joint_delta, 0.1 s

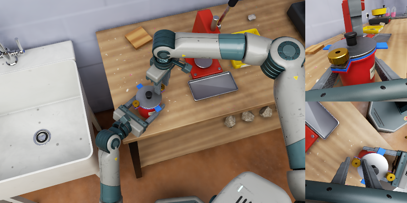R joints 99 5 -95 86 -81 87 -147, 590 80 125, 0 0 -100, -73 69 0, 37. L joints 3 9 2 129 -127 67 -31, 577 115 43, 69 -67 -26, -70 -72 0, 89. Torso joints 698. Base. Camera 75 168 1055, 44 -5 -90, -9 -100 1

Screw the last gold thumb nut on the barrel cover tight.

R497500504499498504421500 L501500499500498502502490 B500500500
